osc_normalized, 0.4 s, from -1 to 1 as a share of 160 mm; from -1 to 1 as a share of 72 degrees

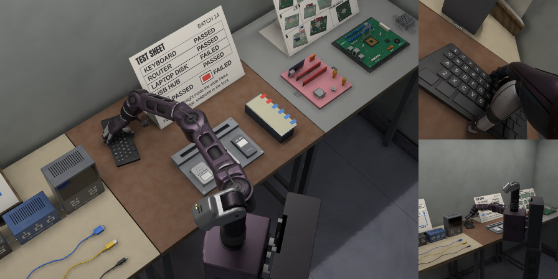R 574 -433 810, 1 2 -100, 80 60 2, 81, tips 13 -9 103, 18 90 104, 4 90 104, -11 89 102, -23 83 88. Base. Camera -65 568 2430, 16 -55 -82, -97 -26 -2

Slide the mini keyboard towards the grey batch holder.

[-0.185, 0.168, 0.012, -0.001, -0.002, -0.053, -0.77, 0.000, 0.000, 0.000, 0.000, 0.000, 0.000, 0.000, 0.000, 0.000, 0.000, 0.000, 0.000, 0.000, 0.000, 0.000, 0.000, 0.000, 0.000]
